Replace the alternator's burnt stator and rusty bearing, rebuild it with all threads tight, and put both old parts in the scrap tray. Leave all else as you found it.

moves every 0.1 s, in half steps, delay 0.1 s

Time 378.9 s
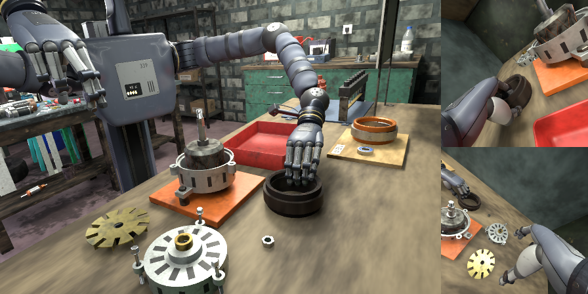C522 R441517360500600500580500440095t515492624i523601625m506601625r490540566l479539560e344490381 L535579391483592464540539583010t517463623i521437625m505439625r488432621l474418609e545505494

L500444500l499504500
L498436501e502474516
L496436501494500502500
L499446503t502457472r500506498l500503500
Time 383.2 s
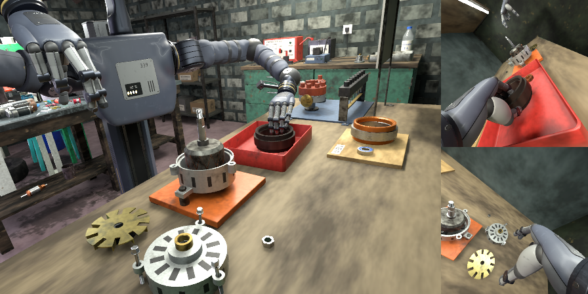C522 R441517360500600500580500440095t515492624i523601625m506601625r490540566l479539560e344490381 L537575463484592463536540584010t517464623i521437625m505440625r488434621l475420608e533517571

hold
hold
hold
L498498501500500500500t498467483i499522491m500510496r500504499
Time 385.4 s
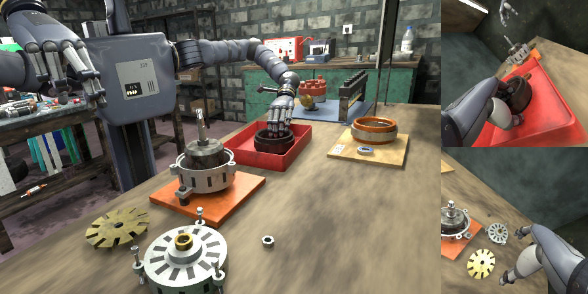C522 R441517360500600500580500440095t515492624i523601625m506601625r490540566l479539560e344490381 L537577463484591463536541584037t515479625i521427626m504427625r488426622l473422609e534516571

L503502501
hold
Ll499503500
Ll499502500
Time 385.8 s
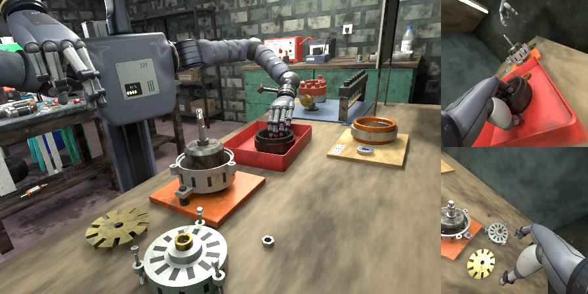C522 R441517360500600500580500440095t515492624i523601625m506601625r490540566l479539560e344490381 L537577463484591463537541584037t515479625i521427626m504427625r488426622l473425609e534516570

hold
hold
Ll499500500
hold
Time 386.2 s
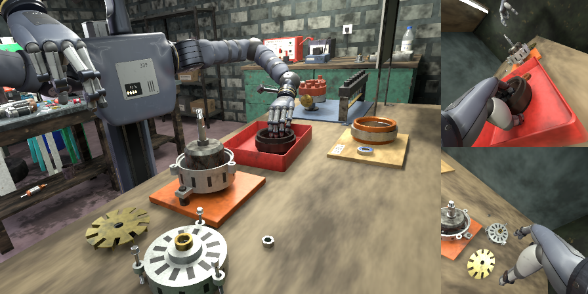C522 R441517360500600500580500440095t515492624i523601625m506601625r490540566l479539560e344490381 L537577463484591463536541584037t515479625i521427626m504427625r488426622l473426609e534516570

L500490500t500503500i500497500m500496500r500497500l499496500
L500466500l500495500
L502444499
L510434498500498500500
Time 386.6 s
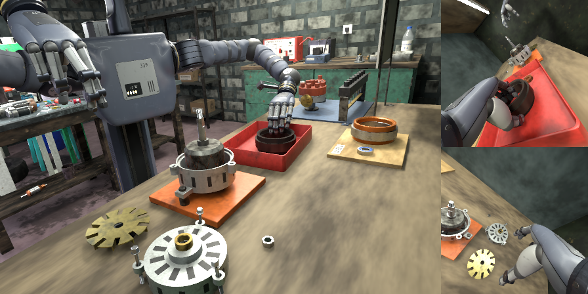C522 R441517360500600500580500440095t515492624i523601625m506601625r490540566l479539560e344490381 L537572463484591463536541584043t515482625i521424626m504424625r488424622l472422609e533517571

L530442500500492500500
L559464500500478500500
L585482499500466500500
L597492499500462500500
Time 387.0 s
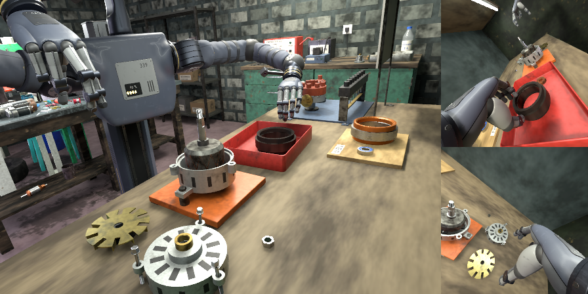C522 R441517360500600500580500440095t515492624i523601625m506601625r490540566l479539560e344490381 L547562463489591461526540588044t515482625i521424626m504423625r488423622l472421609e531517574

L601494498500462500500
L603496497500462500500
L601498498500462500500
L601496498499462498500
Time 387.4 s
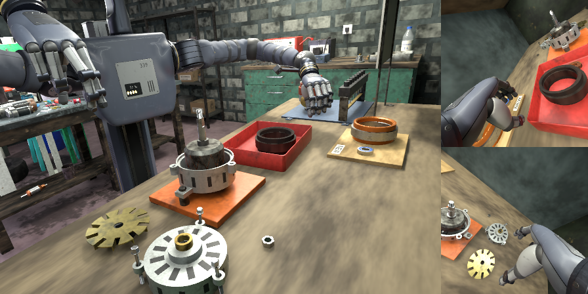C522 R441517360500600500580500440095t515492624i523601625m506601625r490540566l479539560e344490381 L569561462499591460500540591044t515482625i521424626m504423625r488423622l472421609e533516572

L601496498499462498500
L599496496499462498500
L590496495501466497500
L571498498502474499500
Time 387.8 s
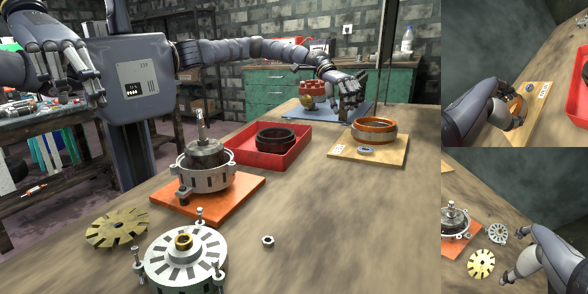C522 R441517360500600500580500440095t515492624i523601625m506601625r490540566l479539560e344490381 L592560462511591461475541588044t515482625i521424626m504423625r488423622l472421609e536514567

L547500500500482500500
L522500501499490498500
hold
hold
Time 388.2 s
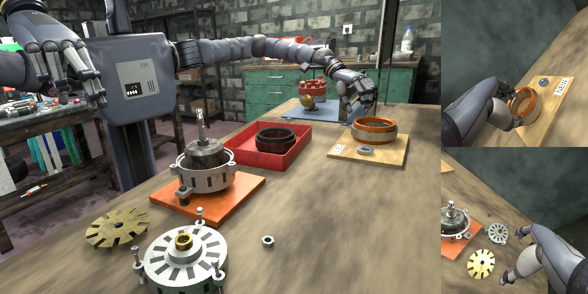C522 R441517360500600500580500440095t515492624i523601625m506601625r490540566l479539560e344490381 L600560462515591462465541584044t515482625i521424626m504423625r488423622l472421609e539513563

hold
L505516502
L512532504
L512538504
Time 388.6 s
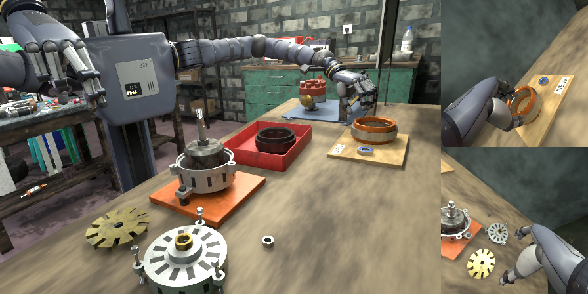C522 R441517360500600500580500440095t515492624i523601625m506601625r490540566l479539560e344490381 L601562462516591462465541584044t515482625i521424626m504423625r488423622l472421609e539513563

L507538502
L503538501
L498536501
L500532500
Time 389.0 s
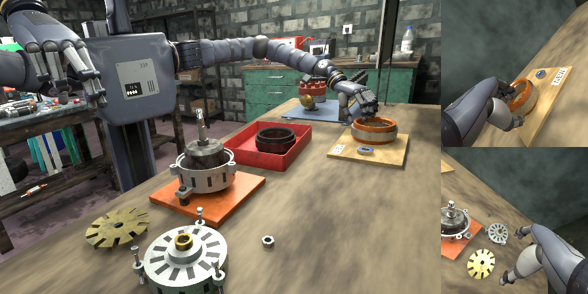C522 R441517360500600500580500440095t515492624i523601625m506601625r490540566l479539560e344490381 L602571463516591462465541584044t515482625i521424626m504423625r488423622l472421609e540514561

L500530500
L500520500
hold
Lt500494500i500506500m500505500r500505500
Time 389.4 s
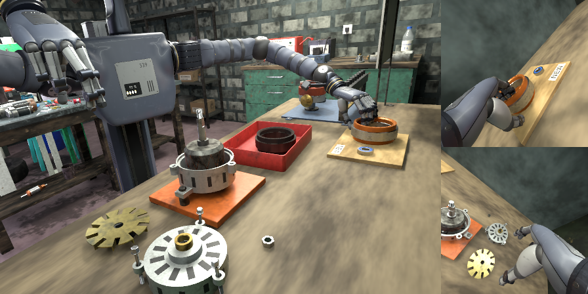C522 R441517360500600500580500440095t515492624i523601625m506601625r490540566l479539560e344490381 L603574463517591462465542584044t515482625i521424626m504423625r488423622l472418609e541515560

hold
Lt500494500i500506500m500505500r500505500
L499510503t500495500i500506500m500505500r500500499
Lt500496500i500506500m500505500
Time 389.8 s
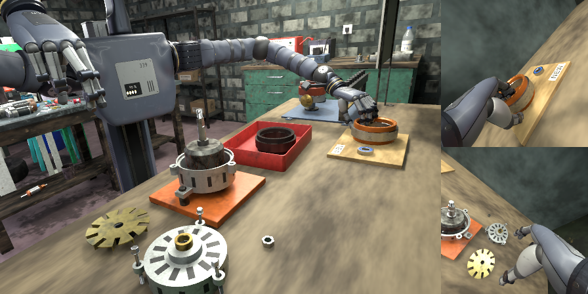C522 R441517360500600500580500440095t515492624i523601625m506601625r490540566l479539560e344490381 L603574462517591462466542584031t515476625i521430626m504429625r488426622l472418609e541516560

Lt500496500i500507500m500505500
Lt500495500i500507500m500505500
Li500501499m500505500r500499501
Lt500496500m499500500
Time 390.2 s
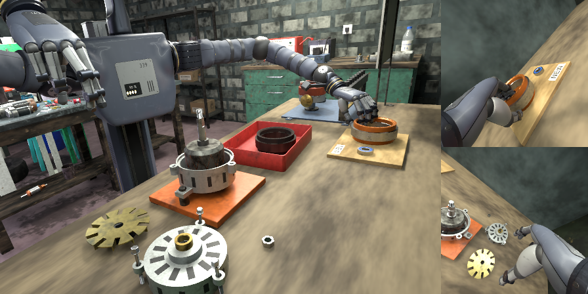C522 R441517360500600500580500440095t515492624i523601625m506601625r490540566l479539560e344490381 L603574462517591462466542584020t515470625i521436626m504435626r488425621l473418609e541516560

Lt500496500
Lt500496500m500499499
Lt500496500
Lt500499500m500501500r500501500l500503501
Lt502481492i500511497m500507498r500503499l500504501
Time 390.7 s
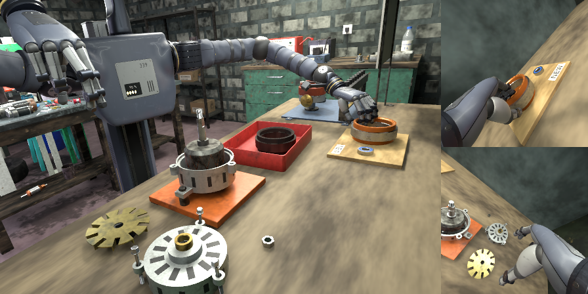C522 R441517360500600500580500440095t515492624i523601625m506601625r490540566l479539560e344490381 L603575463517591462466542584017t515466625i521435625m504433625r488424622l473417609e541516560

Lt505463480i499521492m500513495r500506499l500505501
Lt507454469i499528487m501517493r500508498l500506501
Lt507456470i499528487r500508498
Lt507457471r501508498
hold
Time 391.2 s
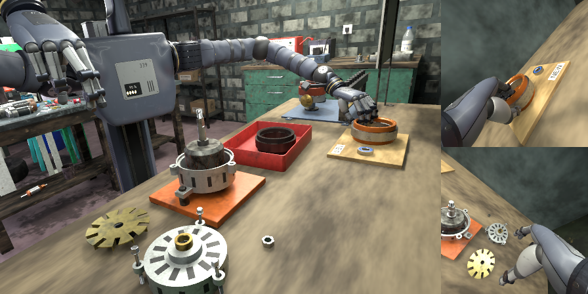C522 R441517360500600500580500440095t515492624i523601625m506601625r490540566l479539560e344490381 L603575463518591462466542584011t516461623i521436625m504435625r487425621l473416609e541516560

hold
L501488502
L501468502
L500450500
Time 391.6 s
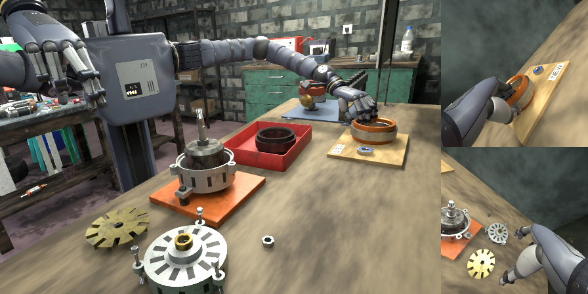C522 R441517360500600500580500440095t515492624i523601625m506601625r490540566l479539560e344490381 L603574463517591463466541585011t517461623i522436625m505435626r488427621l473418609e540515560

L498440501
L497438499t504458472i497530486m500517492
L496440499
L496460501
